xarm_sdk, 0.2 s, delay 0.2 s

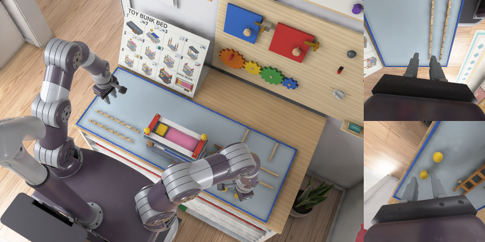R 314 -403 761, 0 1 -100, 70 72 1, 36. L 399 247 870, 0 0 -100, -98 18 0, 30. Base. Camera -105 -379 2188, 38 21 -90, 47 -88 -1
right.set_servo_cartesian([314.0, -403.3, 761.2, 179.5, -0.6, 135.7])
right.set_gripper_position(322)
left.set_servo_cartesian([398.7, 247.3, 869.5, 179.8, 0.1, -100.3])
left.set_gripper_position(267)
base.move(0.0, 0.0, 0.0)

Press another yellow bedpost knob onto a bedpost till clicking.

right.set_servo_cartesian([313.1, -404.5, 757.3, 180.0, -0.3, 135.1])
left.set_servo_cartesian([398.9, 247.4, 869.2, 179.8, 0.1, -100.3])
